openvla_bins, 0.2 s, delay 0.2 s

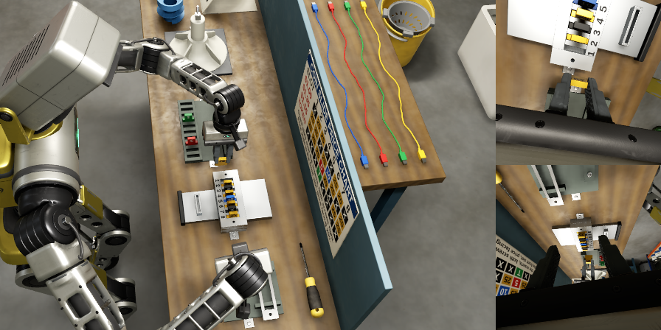R -15 205 1216, -6 0 100, -98 20 -6, 55. L -70 -20 1486, -11 67 73, -97 7 -22, 21. Base. Camera 2166, 8 -53 -85

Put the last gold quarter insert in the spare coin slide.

141 138 145 100 126 130 128 130 135 128 128 127 129 1 128 128 128
